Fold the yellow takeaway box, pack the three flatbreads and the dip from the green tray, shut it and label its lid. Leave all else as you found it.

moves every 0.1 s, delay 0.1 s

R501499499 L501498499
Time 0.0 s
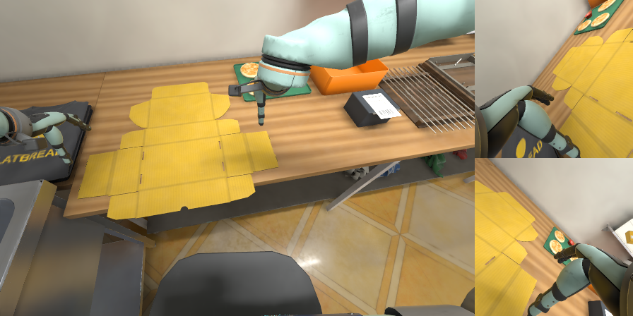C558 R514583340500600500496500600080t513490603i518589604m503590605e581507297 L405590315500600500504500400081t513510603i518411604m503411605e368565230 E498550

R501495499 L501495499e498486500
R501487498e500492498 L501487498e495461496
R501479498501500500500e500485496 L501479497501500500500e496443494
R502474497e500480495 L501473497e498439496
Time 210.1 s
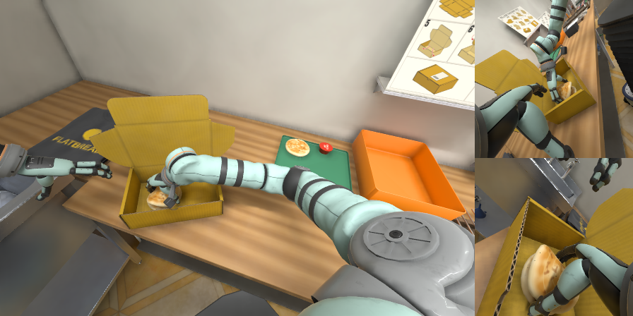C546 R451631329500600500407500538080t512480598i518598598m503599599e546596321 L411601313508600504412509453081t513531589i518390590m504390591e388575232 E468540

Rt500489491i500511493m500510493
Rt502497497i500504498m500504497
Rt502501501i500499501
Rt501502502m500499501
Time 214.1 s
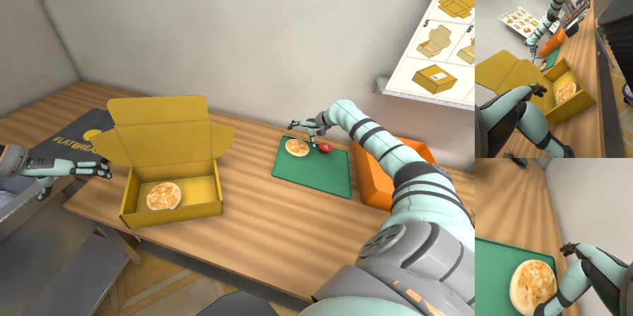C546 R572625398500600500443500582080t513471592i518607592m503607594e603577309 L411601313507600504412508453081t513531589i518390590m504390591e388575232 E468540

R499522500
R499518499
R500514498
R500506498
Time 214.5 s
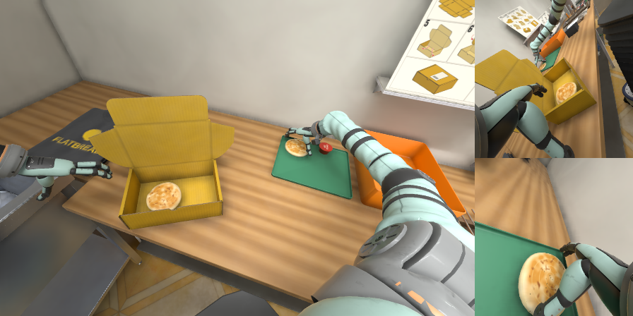C546 R572634399500600500443500582080t513471592i518607592m503607594e600582309 L411601313507600504412508453081t513531589i518390590m504390591e388575232 E468540

hold
hold
Rt500502502i500496503m500497502
Rt500507506i500490507m500492507
Rt500511508i500487509m500488509
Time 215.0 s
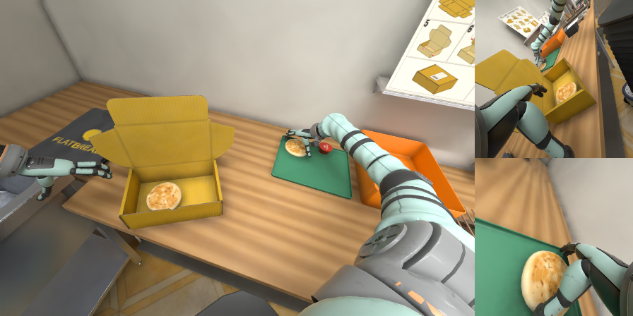C546 R572634399500600500443500582080t513473594i518604595m503605596e600582309 L411601313507600504412508453081t513531589i518390590m504390591e388575232 E468540

Rt500510506i500487508m500488508
Rt500508504i500489506m500487506
Ri500494503m500493503
Rt500505502i500495502m500494502
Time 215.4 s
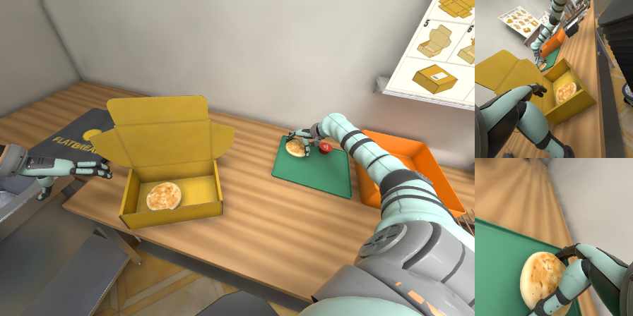C546 R572634399500600500443500582080t513482600i517591603m503593604e600582309 L411601313507600504412508453081t513531589i518390590m504390591e388575232 E468540

Rt500506503
Ri500496502
Rt500519504i500484504m500489502
Rt501535504i500473505m500482502
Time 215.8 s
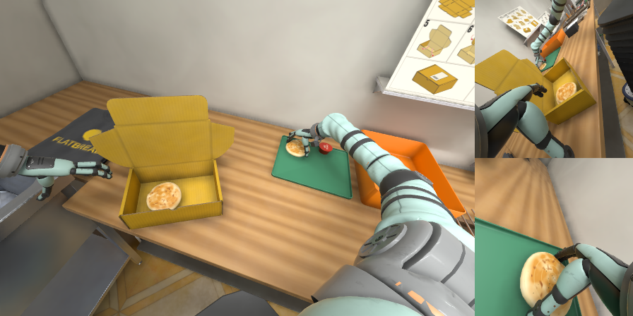C546 R572634399500600500443500582080t513486602i517588605m504591605e600582309 L411601313507600504412508453081t513531589i518390590m504390591e388575232 E468540

Rt501540502i500470503m500481501
Rt501530501i500478501
Rt500522502i500481497m500486498
Rt500510501i500489497m499490498
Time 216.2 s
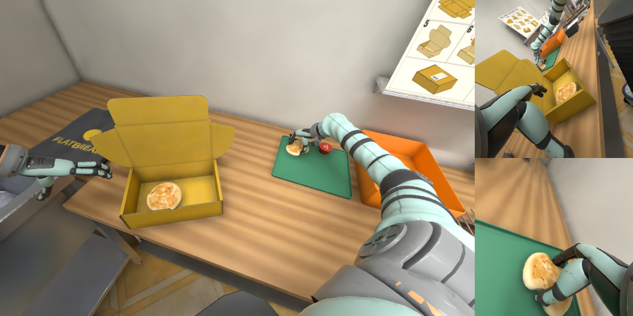C546 R572634399500600500443500582048t513511606i517569607m504575606e600582309 L411601313507600504412508453081t513531589i518390590m504390591e388575232 E468540

Rt500501500i500496498m500494499
Rt499497498i500499499m500495500
Rt499491498i501502500m500497501
hold
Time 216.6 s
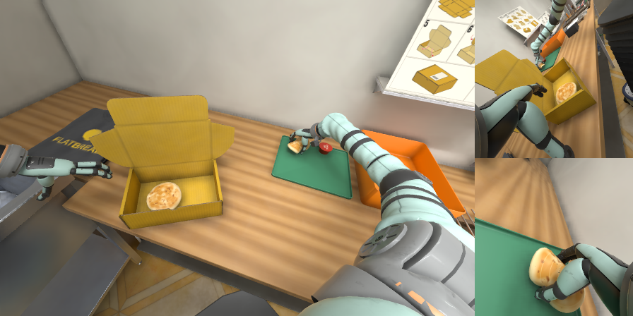C546 R572634399500600500443500582049t513506605i517566605m504569605e600582309 L411601313507600504412508453081t513531589i518390590m504390591e388575232 E468540

hold
hold
R499498499
R499497499
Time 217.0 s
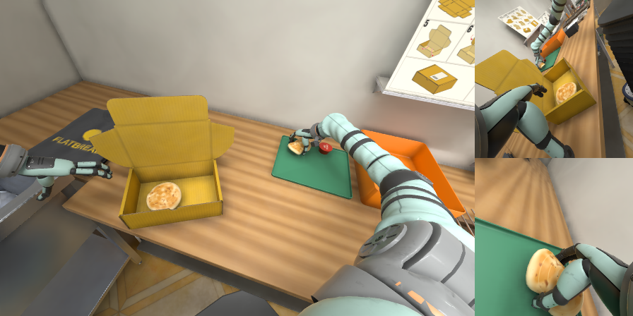C546 R572634399500600500443500582057t513499604i518569605m504570605e600582309 L411601313507600504412508453081t513531589i518390590m504390591e388575232 E468540

hold
hold
hold
R500497498
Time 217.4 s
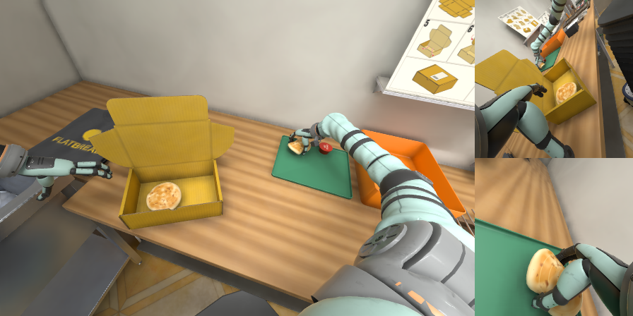C546 R572634399500600500443500582057t513499604i518569605m504570606e600582309 L411601313507600504412508453081t513531589i518390590m504390591e388575232 E468540

hold
hold
hold
R499485498
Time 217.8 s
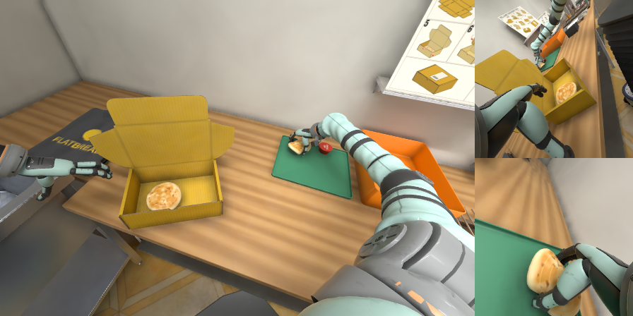C546 R572634398500600500443500582057t513499604i518569605m504570606e600582309 L411601313507600504412508453081t513531589i518390590m504390591e388575232 E468540

R497471496501499500500
R493463491501498500500
R488458486500497500500
R484456481499495500500
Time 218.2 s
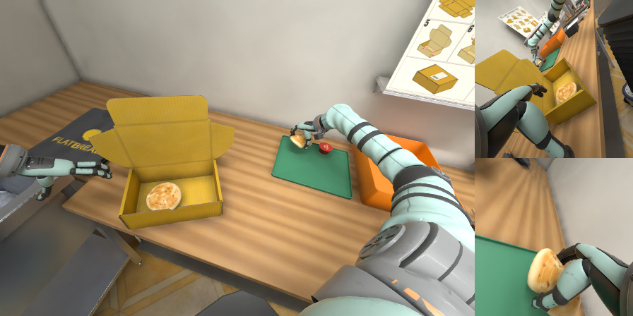C546 R569620395500600501441499581057t513499604i518569605m504570606e605574307 L411601313507600504412508453081t513531589i518390590m504390591e387575232 E468540

R480457478499494500500e512478494
R474465472500494500500e511482493
R468474466500493501500
R463484459499491501500
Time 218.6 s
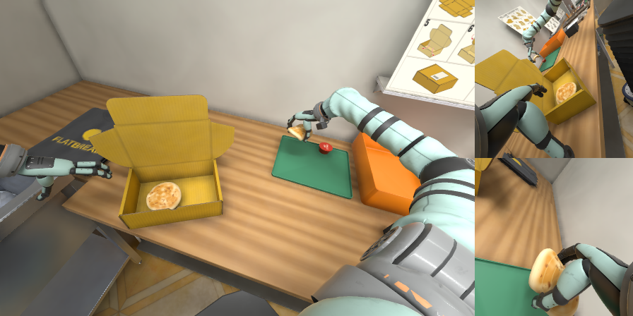C546 R558605384501600501434499575057t513499604i518569605m504570606e611565304 L411601313507600504412508453081t513531589i518390590m504390591e388575232 E468540

R459492454499490501500
R457495453499490500500
R456495453499490500500
R456496453499490501500e497500504
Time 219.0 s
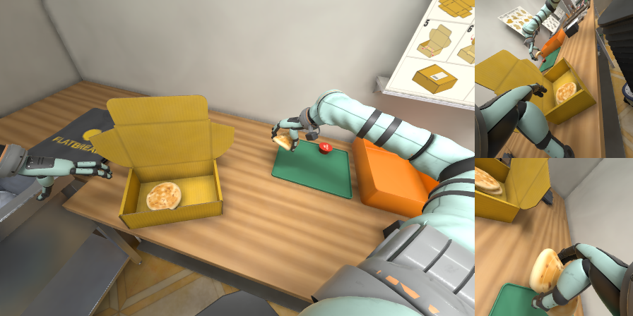C546 R540603364501600501424500565057t513499604i518569605m504570606e613560302 L411601313507600504412508453081t513531589i518390590m504390591e388575232 E468540

R456496453499490501500
R453496458499491501500
R450496464500491501500e479511524
R445497473500492501500e467523532
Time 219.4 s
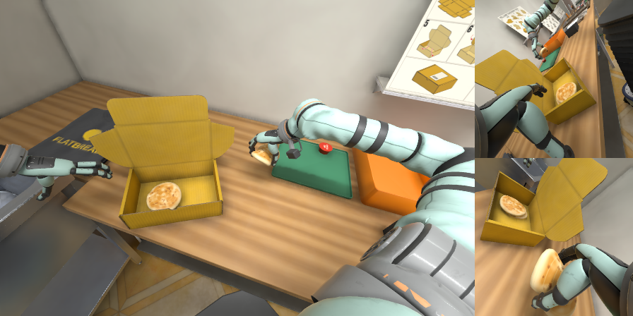C546 R520602346501600501416500554057t513499604i518569605m504570606e608562308 L411601313507600504412508453081t513531589i518390590m504390591e388575232 E468540

R440497480499493501500e456529537
R438497484499494501500e447529536
R437497485500494501500e441527533
R437497485501494501500e438522528
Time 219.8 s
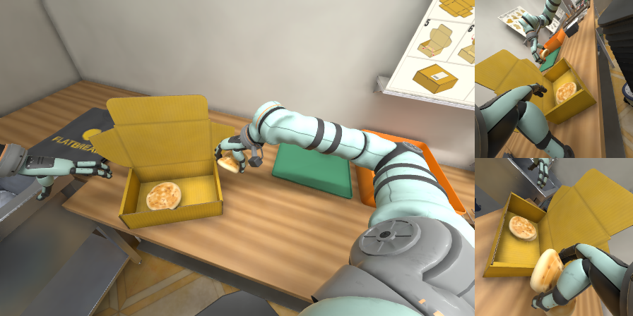C546 R494602339501600500411501546057t513499604i518569605m504570606e587573322 L411601313507600504412508453081t513531589i518390590m504390591e388575232 E468540

R437498485501494501500e437518522
R441502486500495501500e439516514
R446508487500496501500e445517507
R452516489501497501500e452519500
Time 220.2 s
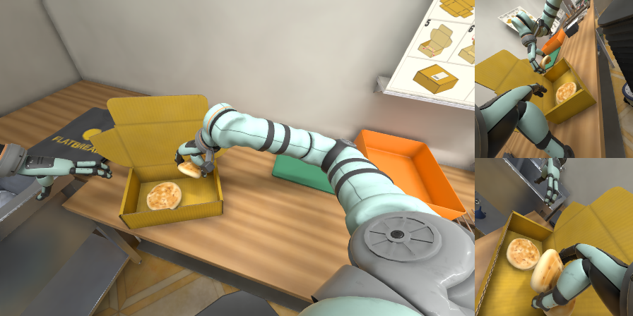C546 R469604333501600500408501539057t513499604i518568605m504570606e562580329 L411601313507600504412508453081t513531589i518390590m504390591e388575232 E468540

R458522490
R466526491
R475528493
R484527495
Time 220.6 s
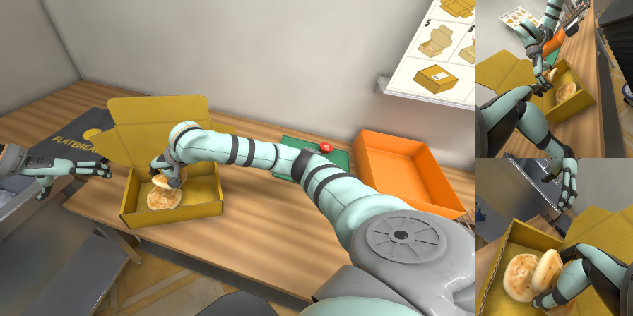C546 R454616330501600500408501538057t513499604i518568605m504570606e548588326 L411601313508600504412508453081t513531589i518390590m504390591e388575232 E468540

R491525497
R496521498
R499516499
R500508499
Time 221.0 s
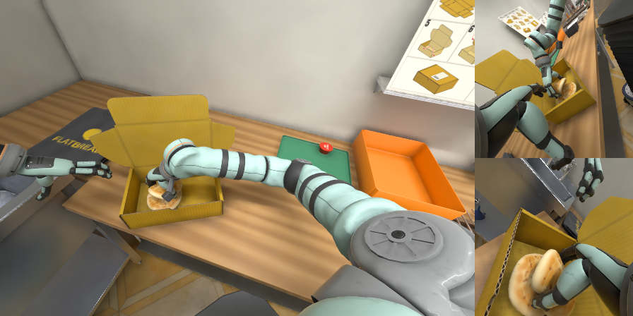C546 R452626329500600500408500538057t513499604i518568605m504570606e546593323 L411601313507600504412508453081t513531589i518390590m504390591e388575232 E468540

R500501499
hold
hold
hold
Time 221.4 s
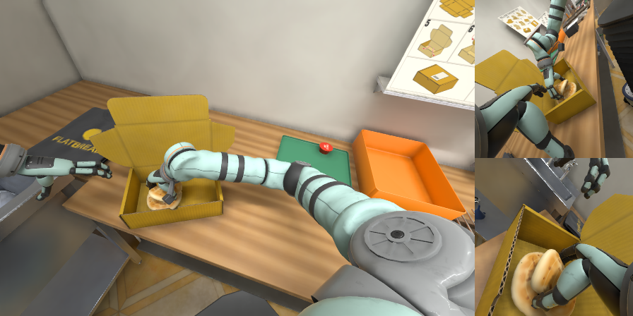C546 R451626329500600501408500538057t513499604i518568605m504570606e546594323 L411601313508600504412509453081t513531589i518390590m504390591e388575232 E468540

hold
R501499500
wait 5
Ri500499500
Rt500499500i500506500m500504500
Rt500488497i500520497m500519497
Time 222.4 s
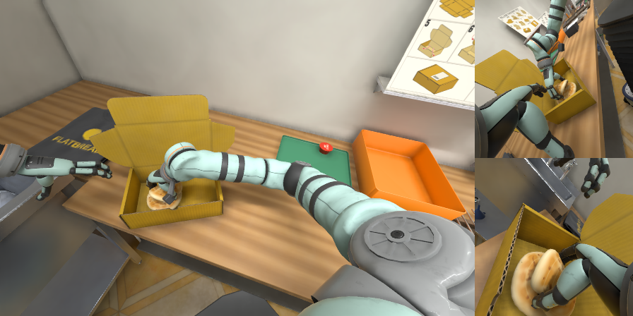C546 R451627329500600501408500538059t513499604i518569605m504571606e546594323 L411601313508600504412509453081t513531589i518390590m504390591e388575232 E468540

Rt499482494i500529493m500525495
Rt497483493i500526491m500525492
Rt497487493i500517492m500518492
R501498499t500494497i500506497m500509496
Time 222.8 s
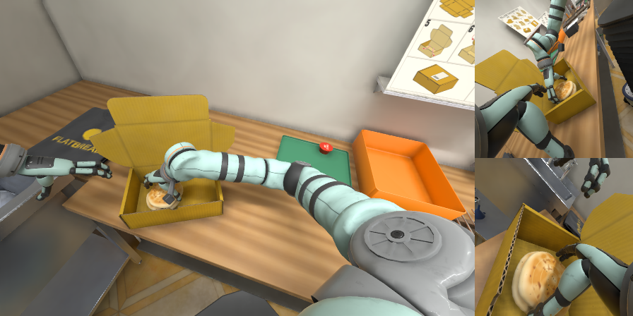C546 R451627329500600501408500538080t511479598i518599598m504599599e546594323 L411601313508600504412509453081t513531589i518390590m504390591e388575232 E468540

Rt502499499m500502499
Rm500498501
Rt501501501i500499501
R501498499m500499501
R501496499
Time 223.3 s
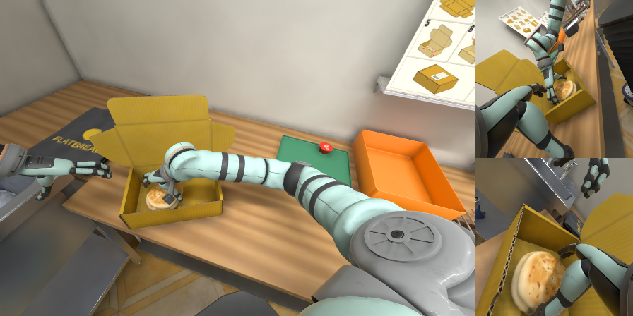C546 R452627329500600501408500538080t512478597i518600597m504601598e547594323 L411601313508600504412509453081t513531589i518390590m504390591e388575232 E468540

R501493499
R502485499
R505477499
R512469500
